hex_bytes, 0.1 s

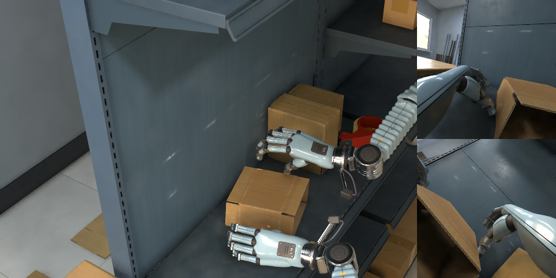R 126 1019 1309, -51 77 39, -79 -59 12, 71, tips 17 45 128, 25 132 127, 6 132 127, -11 133 122, -27 136 106. L 56 1097 1124, -22 58 79, 95 30 5, 70, tips 16 -45 128, 25 -132 127, 6 -132 127, -11 -133 122, -27 -136 106. Camera 1124, -3 58 81, 100 5 0

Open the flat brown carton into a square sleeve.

84380C7F78008008005607F38047FF80080080080080080080080080080080080080C80780C800800800579800800800800800800800800800800800800800800800
